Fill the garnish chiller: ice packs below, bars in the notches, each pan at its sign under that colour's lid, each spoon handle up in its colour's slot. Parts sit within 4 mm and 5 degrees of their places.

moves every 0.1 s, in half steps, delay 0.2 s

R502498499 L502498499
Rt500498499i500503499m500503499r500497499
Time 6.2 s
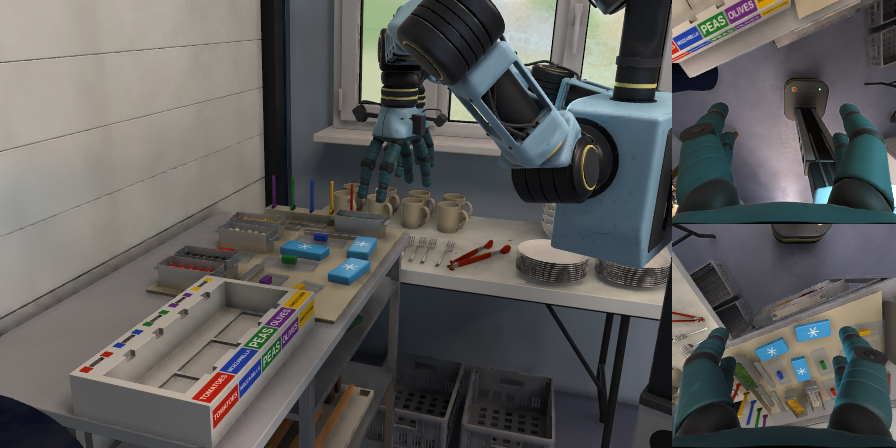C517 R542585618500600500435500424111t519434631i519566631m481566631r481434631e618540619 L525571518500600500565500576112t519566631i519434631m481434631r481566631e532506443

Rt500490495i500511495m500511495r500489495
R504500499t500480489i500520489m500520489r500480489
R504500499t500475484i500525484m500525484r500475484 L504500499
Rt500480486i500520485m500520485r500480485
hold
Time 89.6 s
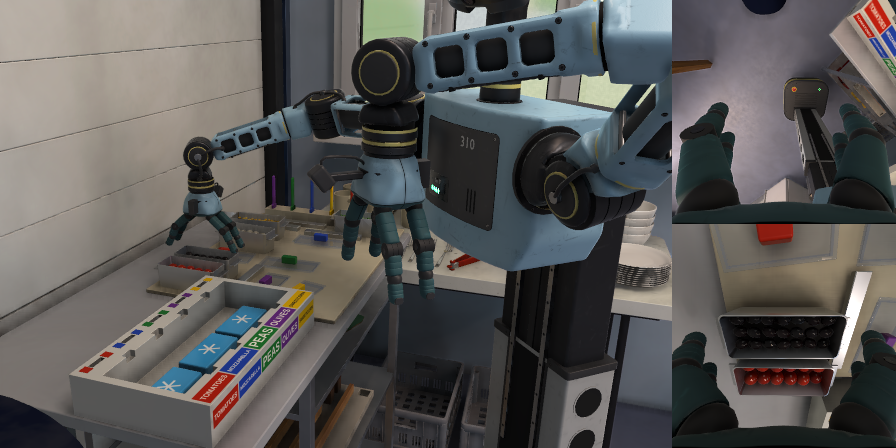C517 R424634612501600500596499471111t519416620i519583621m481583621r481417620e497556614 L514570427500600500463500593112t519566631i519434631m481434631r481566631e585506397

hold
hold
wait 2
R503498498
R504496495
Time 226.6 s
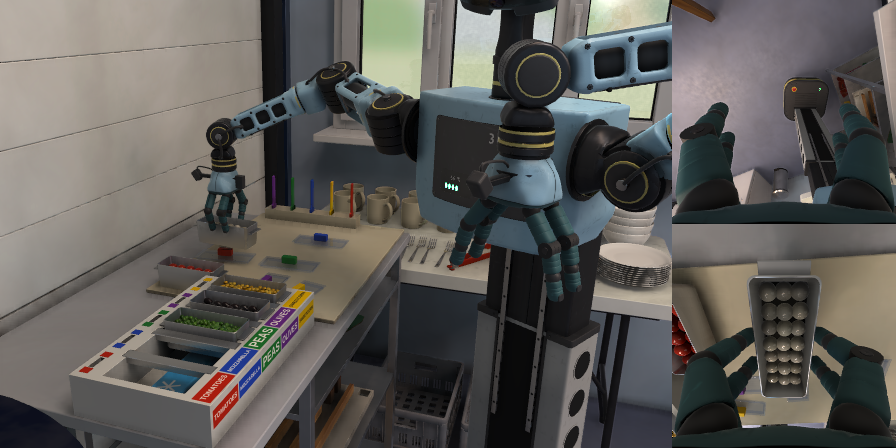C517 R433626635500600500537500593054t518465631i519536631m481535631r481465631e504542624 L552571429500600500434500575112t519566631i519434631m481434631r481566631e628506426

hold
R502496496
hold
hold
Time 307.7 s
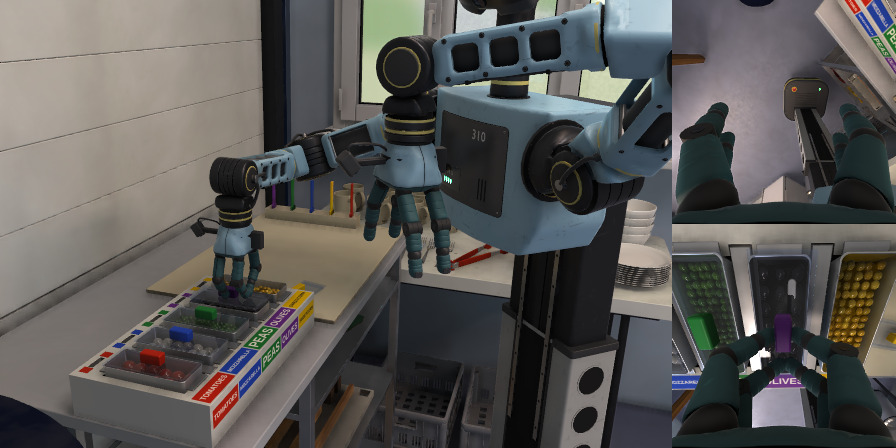C517 R455626533499600500533500595010t518486630i519513631m481507628r481496628e487578602 L522571445500600500464500593112t519566631i519434631m481434631r481566631e592506415

R503496498t500513495i500480490m500490494r500510494
R503502498t500512495i500481491m500491495r500509495
R502506499t500511496i500483492m500492496r500508496
R501508502m500493497
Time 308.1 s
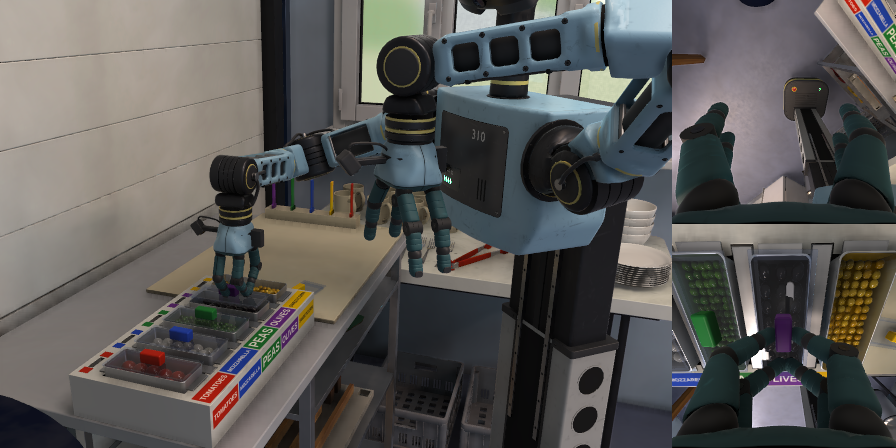C517 R455625532499600500533500595010t518486630i519513631m481507628r481496628e487578602 L522570445500600500464500593112t519566631i519434631m481434631r481566631e592506415

R501506502i500483493r500507497
R502506503t500510496i500484493
hold
R502502506m500494497r500506497
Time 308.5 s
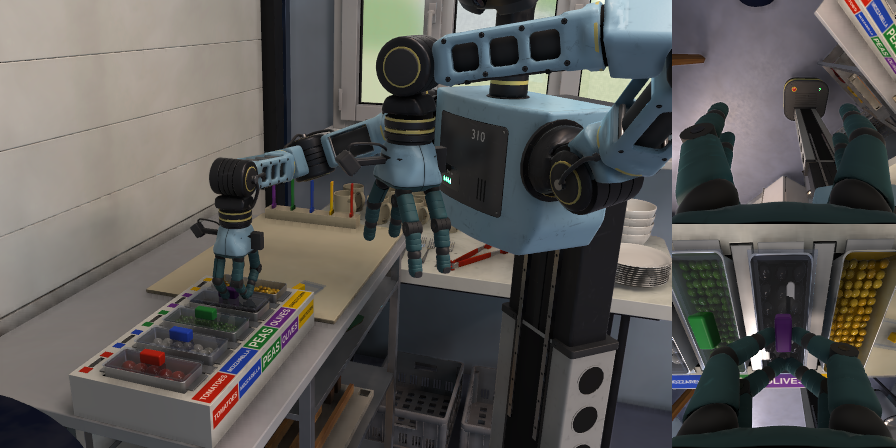C517 R455627532499600500532500595011t518486631i519513631m481507628r481495628e487578602 L522571445500600500464500593112t519566631i519434631m481434631r481566631e592506415

R500500507i500485493
R500498507
R500498507
hold
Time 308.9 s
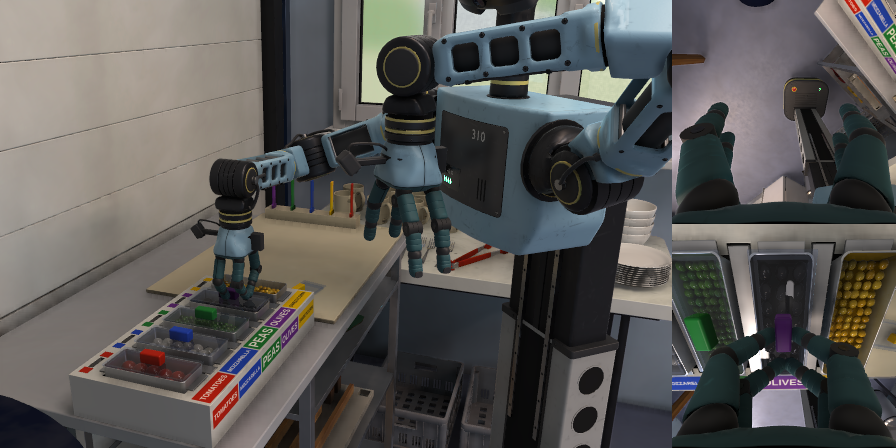C517 R455627533499600500532500595011t518486631i519513631m481507628r481495628e487578602 L522571445500600500464500593112t519566631i519434631m481434631r481566631e592506415

R503500501
R503500498i500484493
hold
R503502498
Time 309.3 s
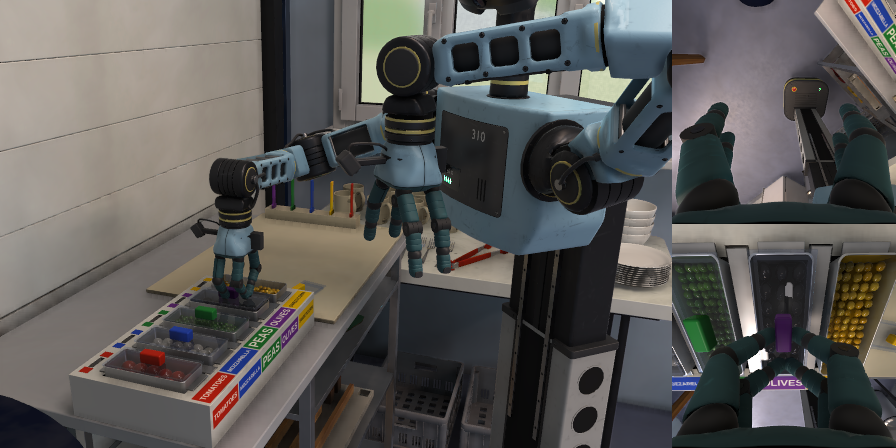C517 R455627533499600500532500595011t518486631i519513631m481507628r481495628e487578603 L522571445500600500464500593112t519566631i519434631m481434631r481566631e592506415

hold
hold
hold
R503500501
